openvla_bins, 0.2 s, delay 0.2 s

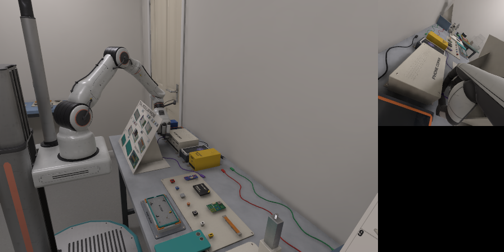R -152 77 1426, -2 95 32, 29 31 -91, 0, tips 19 52 154, 26 82 158, 9 64 89, -15 61 80, -31 60 72. Base. Camera 590, 4 -94 -33

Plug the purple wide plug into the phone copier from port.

128 128 128 121 129 123 1 128 128 128 128 128 128 128 128 128 128 128 128 128 128 128 128 128 128
